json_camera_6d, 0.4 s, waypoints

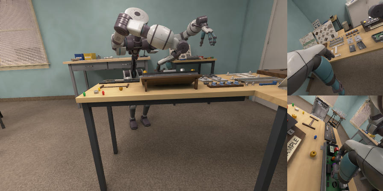R 145 -151 1008, -5 93 37, -92 -20 35, 4, tips 24 40 133, 26 76 135, 9 54 92. L 596 -489 1229, 5 95 31, -30 -28 91, 119, tips 22 14 152, 30 -130 154, 6 -130 154. Base. Camera 969, -5 -95 -31
{"right": {"position": [0.145, -0.151, 1.008], "rotation": [-0.400, 0.323, -0.858, -0.915, -0.196, 0.353], "gripper": 0.004, "thumb": [0.024, 0.040, 0.133], "index": [0.026, 0.076, 0.135], "middle": [0.009, 0.054, 0.092]}, "left": {"position": [0.596, -0.489, 1.229], "rotation": [-0.951, 0.143, -0.274, -0.304, -0.282, 0.910], "gripper": 0.119, "thumb": [0.022, 0.014, 0.152], "index": [0.030, -0.130, 0.154], "middle": [0.006, -0.130, 0.154]}, "base": [0.000, 0.000, 0.000]}

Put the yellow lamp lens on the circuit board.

{"right": {"position": [0.105, -0.172, 0.978], "rotation": [-0.407, 0.320, -0.856, -0.912, -0.190, 0.363], "gripper": 0.004, "thumb": [0.024, 0.040, 0.133], "index": [0.027, 0.076, 0.136], "middle": [0.009, 0.054, 0.092]}, "left": {"position": [0.596, -0.490, 1.229], "rotation": [-0.951, 0.143, -0.273, -0.304, -0.282, 0.910], "gripper": 0.119, "thumb": [0.022, 0.014, 0.152], "index": [0.030, -0.130, 0.154], "middle": [0.006, -0.130, 0.154]}, "base": [0.000, 0.000, 0.000]}
